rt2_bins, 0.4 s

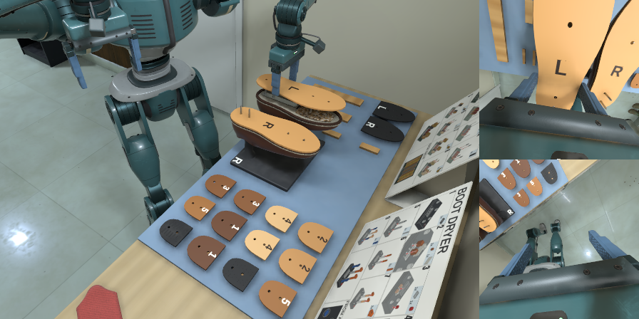R 329 -226 389, 0 0 -100, 0 -100 0, 110. L 378 230 219, 1 0 -100, 29 -96 0, 79. Base. Camera 1035 -387 786, -59 41 -70, 57 82 0

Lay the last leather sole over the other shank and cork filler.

0 128 128 128 128 128 128 0 128 128 125 128 128 128 97 128 128 128
